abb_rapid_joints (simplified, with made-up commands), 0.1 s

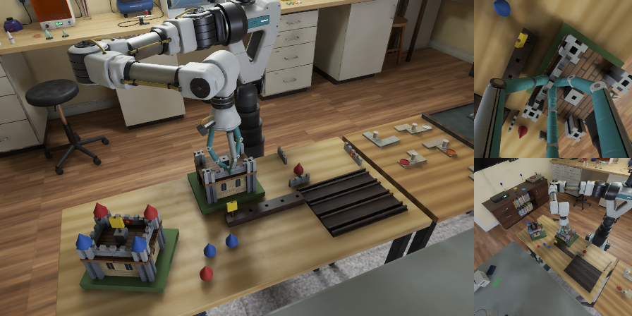R joints 104 76 -96 113 -88 90 46, 432 -333 119, 3 0 -100, -99 16 -3, 4, tips 0 -13 199, 4 3 199, -7 2 198. Torso joints 276. Base. Camera 1082 -665 720, -69 38 -61, 51 86 -4
MoveAbsJ [104.0,76.5,-96.0,113.4,-88.3,90.0,46.3], v10, fine, tool0;
g_MoveTo 3.9;
Set_thumb [0.0,-13.3,199.0];
Set_index [3.7,2.6,198.9];
Set_middle [-6.8,2.4,198.2];
Set_torso [276.3];
Set_base [0.0,0.0,0.0];

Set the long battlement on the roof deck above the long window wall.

g_MoveTo 0.0;
Set_thumb [0.0,-6.3,197.1];
Set_index [-0.3,-2.4,196.9];
Set_middle [-5.8,-1.6,197.2];
